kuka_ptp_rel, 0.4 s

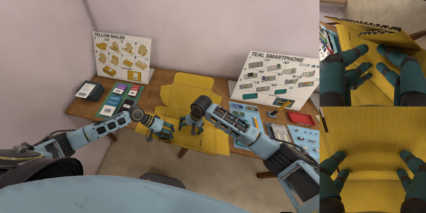R joints 44 28 -68 95 51 -89 -29, 437 -88 13, 0 0 -100, 4 100 0, 89, tips 19 -53 131, 19 53 131, -19 54 131, -19 -53 131. L joints 17 39 -49 106 78 -55 -59, 369 15 34, -3 -77 -64, 3 64 -77, 12, tips 18 14 131, 19 -15 131, -19 -14 131, -19 14 131. Torso joints 742. Base. Head 12 55. Camera 128 24 629, 56 11 -82, 21 -98 1

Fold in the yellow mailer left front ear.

R: PTP_REL {A1 -0.02, A2 0.05, A3 0.01, A4 0.07, A5 0.00, A6 0.00, A7 0.02}
R: GRIP(88.6)
R: SET_thumb({thumb_x 1.0, thumb_y -1.0, thumb_z -0.1})
L: PTP_REL {A1 0.94, A2 5.40, A3 6.26, A4 -5.92, A5 11.53, A6 -5.31, A7 -11.29}
L: GRIP(11.6)
L: SET_index({index_x 0.0, index_y 1.2, index_z -0.1})
